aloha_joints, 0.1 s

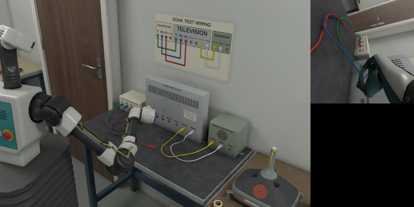R joints 11 45 107 58 -45 -55, 571 -380 861, 63 -19 -75, 55 80 25, 1, tips 19 35 107, 19 55 111, 7 45 62, -10 43 56, -22 42 50. Torso joints 272. Base. Camera -819 -883 1703, 85 29 -44, 32 -95 0
[0.200, 0.786, 1.871, 1.019, -0.790, -0.954, 0.01, 0.019, 0.035, 0.107, 0.019, 0.055, 0.111, 0.007, 0.045, 0.062, -0.010, 0.043, 0.056, -0.022, 0.042, 0.050, 0.272, 0.000, 0.000, 0.000]

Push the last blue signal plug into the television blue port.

[0.332, 0.752, 1.705, 1.283, -0.868, -1.228, 0.00, 0.021, 0.059, 0.088, 0.024, 0.029, 0.088, 0.007, 0.046, 0.062, -0.010, 0.043, 0.056, -0.021, 0.042, 0.050, 0.272, 0.000, 0.000, 0.000]
